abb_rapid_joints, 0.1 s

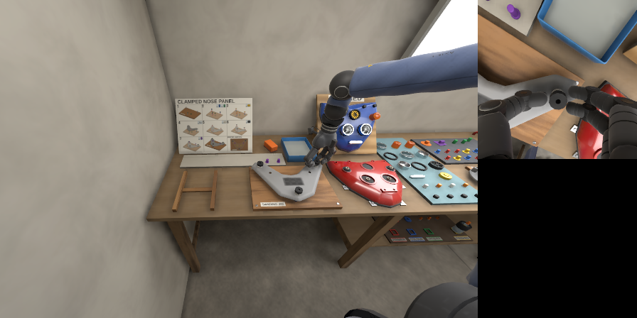R joints 134 57 -144 112 -68 15 -152, 673 -478 73, 0 0 -100, 34 -94 0, 31, tips 0 -28 158, 15 26 160, -15 26 160. Torso joints 621. Base. Camera 140 -22 598, 76 -13 -64, -17 -99 0
MoveAbsJ [133.6,56.7,-143.9,112.0,-67.7,14.7,-152.2], vmax, fine, tool0;
g_MoveTo 31.4;
Set_thumb [0.0,-27.8,158.5];
Set_index [15.2,26.3,160.3];
Set_middle [-15.2,25.9,160.1];
Set_torso [621.5];
Set_base [0.0,0.0,0.0];

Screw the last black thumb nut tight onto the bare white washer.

MoveAbsJ [131.1,58.5,-139.8,111.8,-70.6,13.6,-166.5], vmax, fine, tool0;
g_MoveTo 31.3;
Set_thumb [0.0,-27.7,158.5];
Set_index [15.2,26.1,160.3];
Set_middle [-15.2,26.4,160.2];
